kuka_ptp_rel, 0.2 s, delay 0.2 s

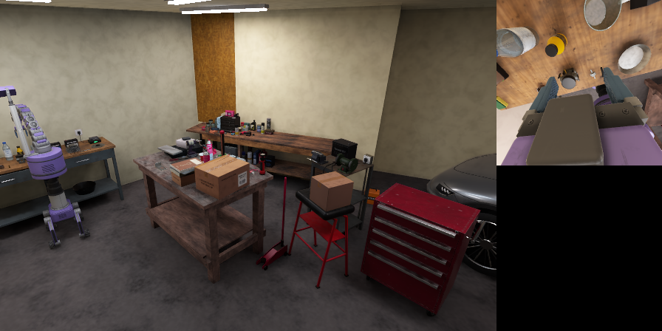R joints -19 12 1 18 -2 24 19, 558 165 286, 0 0 -100, -2 -100 0, 89. Torso joints 192. Base. Camera -3799 -37 1391, 74 -54 -40, -59 -81 0

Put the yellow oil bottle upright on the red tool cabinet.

PTP_REL {A1 -0.74, A2 1.90, A3 -0.80, A4 -0.93, A5 1.44, A6 -0.71, A7 4.67}
GRIP(86.0)
